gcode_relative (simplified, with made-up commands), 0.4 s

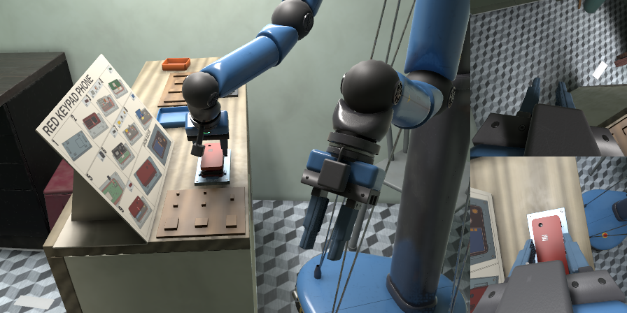R 503 -1 53, -10 -47 -88, -98 21 0, 51. L 425 525 171, 43 38 -82, 67 -74 0, 30. Base. Camera 608 967 592, -14 -85 -50, -98 20 -6

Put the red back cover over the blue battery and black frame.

T1 G91 G1 X1.7 Y-2.1 Z-3.3 A1.6 B2.2 C0.0 S48.8
